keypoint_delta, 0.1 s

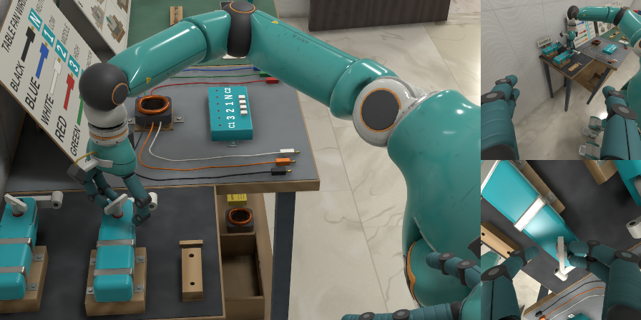R -199 823 967, 0 100 -1, -81 0 59, 44, tips 0 -42 142, 12 19 131, -12 19 130. L 166 579 545, -67 46 59, 68 5 73, 126, tips 0 75 145, 12 -74 147, -12 -74 147. Base. Camera 907, 0 60 80, 100 0 0

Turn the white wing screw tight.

R501501499496501502503501497t500500500i500495500m500495500
